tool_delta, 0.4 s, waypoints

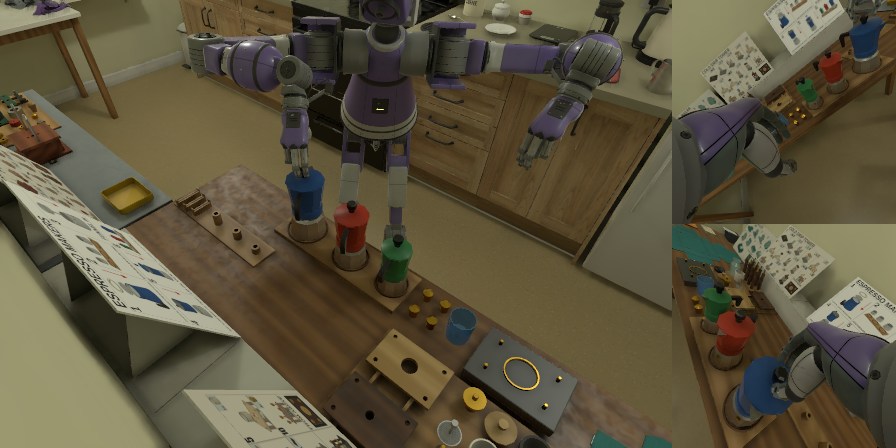R -80 599 822, 6 100 -6, -8 -6 -99, 34, tips 15 22 124, 24 71 125, 6 71 125, -10 40 64. L 440 527 758, 0 100 0, 71 0 70, 34, tips 15 -22 124, 24 -71 125, 6 -72 126, -10 -40 66. Base. Camera 832, 0 70 72, 100 0 0

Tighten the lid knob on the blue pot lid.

R499500494500500500499t500500500i500499500m500500500r500500502 L500500500500500500501t500501500i500500500r500500499 B500500500
